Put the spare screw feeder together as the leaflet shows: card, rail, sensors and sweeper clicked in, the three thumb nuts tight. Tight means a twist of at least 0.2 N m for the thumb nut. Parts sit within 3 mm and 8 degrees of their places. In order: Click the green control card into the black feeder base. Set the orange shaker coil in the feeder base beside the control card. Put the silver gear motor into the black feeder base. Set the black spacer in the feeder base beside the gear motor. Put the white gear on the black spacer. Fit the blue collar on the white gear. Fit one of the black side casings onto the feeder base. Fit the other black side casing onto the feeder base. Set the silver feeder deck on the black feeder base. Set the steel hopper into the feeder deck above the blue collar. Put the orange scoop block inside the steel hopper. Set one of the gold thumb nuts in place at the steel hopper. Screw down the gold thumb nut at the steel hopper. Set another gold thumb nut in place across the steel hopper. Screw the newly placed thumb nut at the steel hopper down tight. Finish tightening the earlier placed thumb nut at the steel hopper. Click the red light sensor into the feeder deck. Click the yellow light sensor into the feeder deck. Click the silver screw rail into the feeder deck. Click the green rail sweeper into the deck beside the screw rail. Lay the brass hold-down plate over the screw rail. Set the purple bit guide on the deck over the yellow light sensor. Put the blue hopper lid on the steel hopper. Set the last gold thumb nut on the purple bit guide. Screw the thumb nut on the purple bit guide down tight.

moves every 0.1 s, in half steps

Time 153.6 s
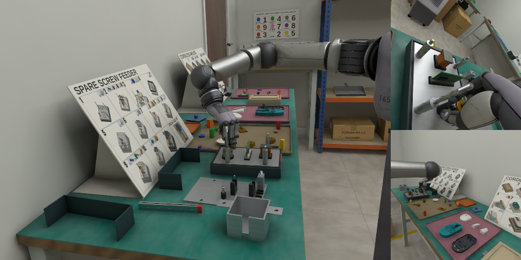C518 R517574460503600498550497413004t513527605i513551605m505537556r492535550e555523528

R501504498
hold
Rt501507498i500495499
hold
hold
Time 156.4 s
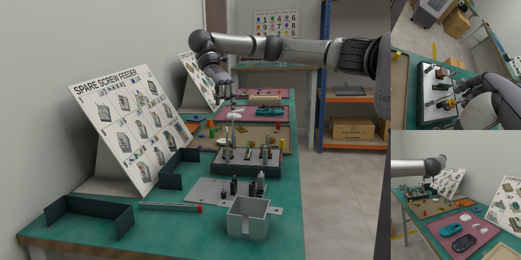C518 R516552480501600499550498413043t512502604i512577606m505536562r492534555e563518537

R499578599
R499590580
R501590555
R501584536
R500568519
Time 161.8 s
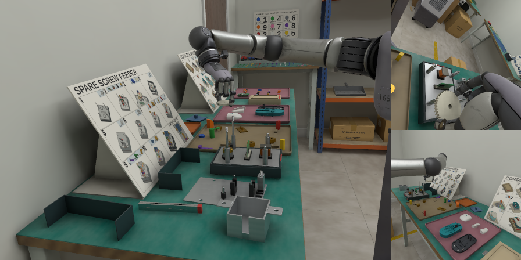C518 R516548477500600500550500413027t513513604i513567605m505537553r492536547e563518537

R504516377
R505552399
R504574429
R505576458
R504568479
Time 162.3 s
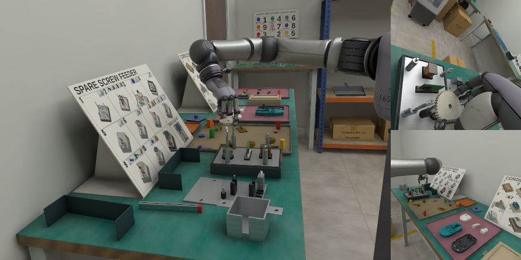C518 R516559461500600500550500413027t513513604i513567605m505537553r492536547e556518529

R504556490
R503542495
R502532497
R501524498
R501516498
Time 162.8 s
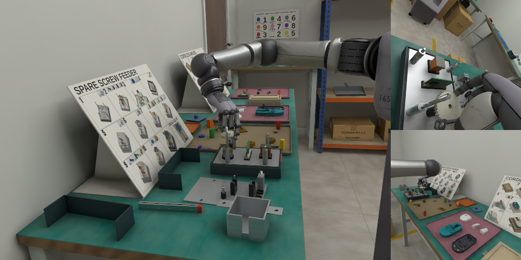C518 R516567460500600500550500413027t513513604i513567605m505537553r492536547e556520529

hold
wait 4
R503500499
R503502499
R503504499
R500504500
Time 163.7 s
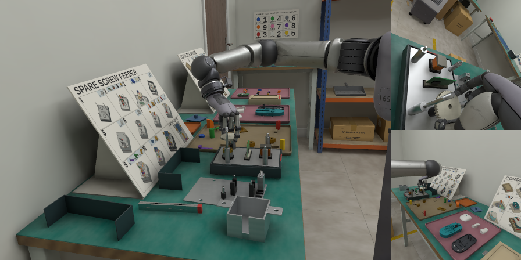C518 R516568460500600500550500413027t513513604i513567605m505537553r492536547e556521529

R500504500
R501504498
hold
hold
R502500497
hold
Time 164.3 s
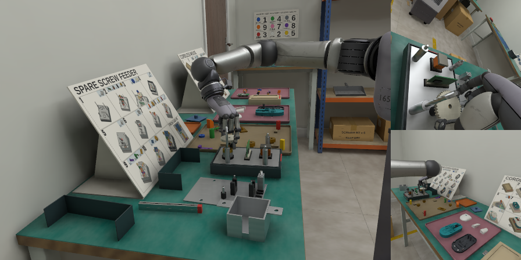C518 R516569460500600500550500413027t513513604i513567605m505537553r492536547e556521529

R504500498
R504500500
R503500502
R501500503
R499500502
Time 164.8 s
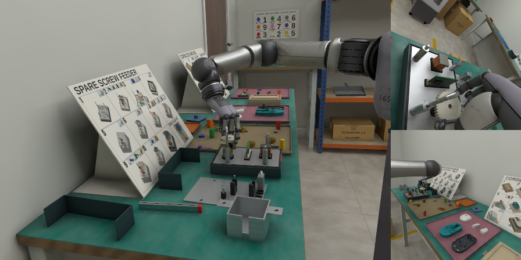C518 R517570460500600500550500413027t513513604i513567605m505537553r492536547e556521529

hold
R499500497
hold
R501502498
R503502499
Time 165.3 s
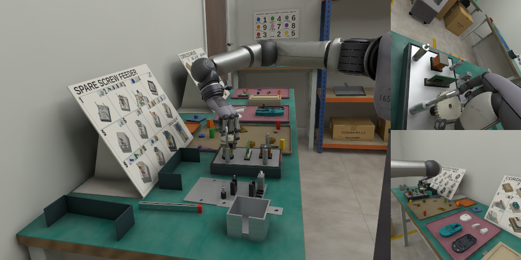C518 R516570460500600500550500413027t513513604i513567605m505537553r492536547e556521529

R503506499
R503508499
R503510499
R503510499
R501510498
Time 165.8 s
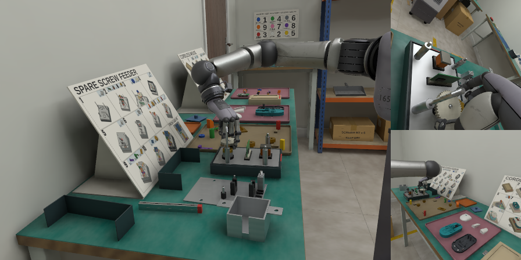C518 R516572460500600500550500413027t513513604i513567605m505537553r492536547e556521529

R501508498
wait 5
Rt500505500i500495500
Rt499500500i500499500
Rt500499500i500501500
Rt500497500i500503500
Rt500496500i500504500
Rt500494500i500506500m500500502r500499502
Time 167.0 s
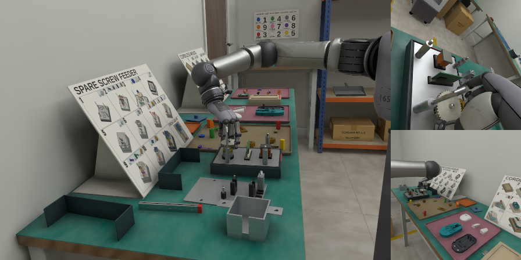C518 R516573460500600500550500413031t512510605i513570606m505537553r492536547e555522529

Ri500503500m500500505r500499504
Rm500499506r500499504
R503490499m500499506r500499505
R503474499m500500504r500499504e502502504
R502452501500504500500m500500503r500500504
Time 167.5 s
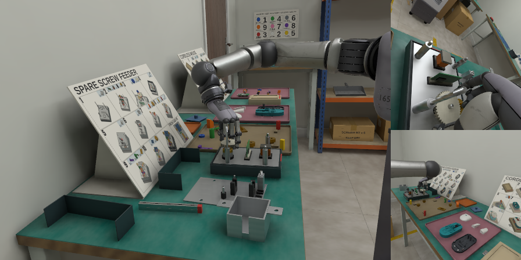C518 R516572460500600500550500413038t512505605i513573606m505536561r492534553e556521529

R501432503500508500500r500500502
R495414516500514500500
R490402534500522500500
R482418562500530500500
R474454590500536500500
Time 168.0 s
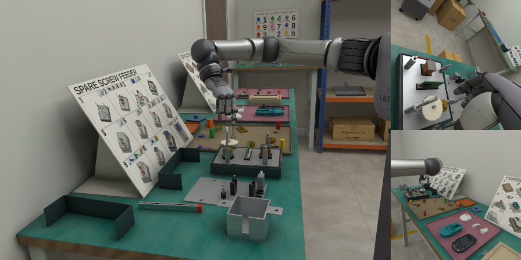C518 R515556465500600500540500408038t512505605i513573606m505536562r492534555e559518532

R467498609500542500500
R463530616500544500500
R464550617502546501500
R464556617502546501500
R464560617502546501500
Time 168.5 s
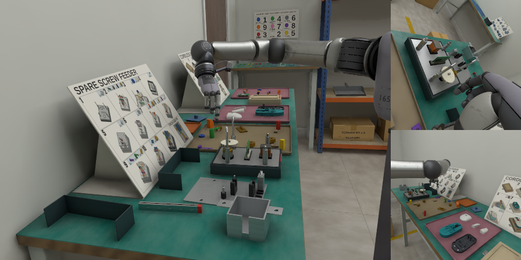C518 R507560487500600500510500401038t512505605i513573606m505536562r492534555e568521543

R464560617500546500500
R465560615500542500500
R467560609500538500500
R470556597502532501500
R476552579502524501500
